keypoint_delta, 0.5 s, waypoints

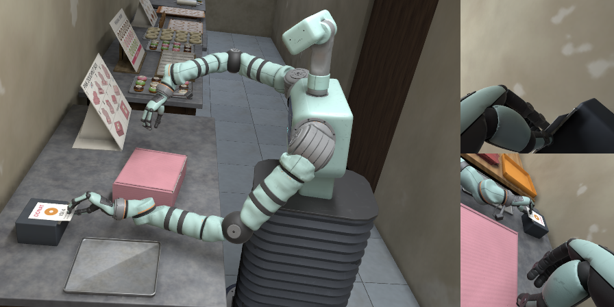R -189 678 1415, -6 99 -9, -60 -11 -79, 19, tips 13 21 104, 17 53 105, 3 53 105. L -354 794 1041, -86 47 -21, 46 88 11, 0, tips 13 -32 105, 18 -44 106, 3 -45 105. Base. Camera 1676, 6 47 88, 99 -13 0

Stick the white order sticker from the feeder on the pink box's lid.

R500500500489498486510502513t500508500i500489500m500491500 L499500500499496499503504500t501488495i499509497m500503498 B500500500
